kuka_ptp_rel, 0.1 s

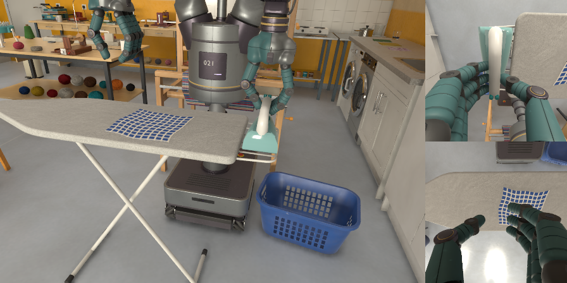R joints 14 28 14 109 -36 49 -66, 632 -267 1127, 0 0 -100, 0 100 0, 59, tips 0 -45 232, 37 42 234, 0 42 234, -37 42 234. L joints 4 41 -8 99 -23 38 100, 686 311 1008, 0 0 -100, 2 -100 0, 21, tips 0 22 231, 37 -26 234, 0 -28 234, -37 -30 234. Torso joints 241. Camera 1642 345 1340, -87 -19 -46, -23 97 3

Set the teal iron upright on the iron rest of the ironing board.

R: GRIP(59.8)
L: PTP_REL {A1 0.08, A2 0.39, A3 -0.08, A4 -0.08, A5 -0.02, A6 -0.34, A7 0.00}
L: GRIP(6.8)
